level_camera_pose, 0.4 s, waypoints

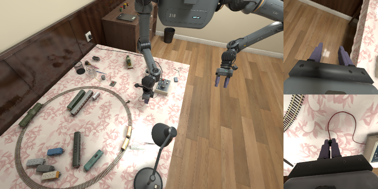R 48 805 563, 0 100 0, 32 0 95, 11. L 589 698 631, -11 77 -63, -99 0 17, 52. Base. Camera 871, 1 79 61, 100 -1 0
R512701391500600500532500595011 L647675408489577437401500517052 B500500500

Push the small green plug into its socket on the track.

R502703393499600500568500573000
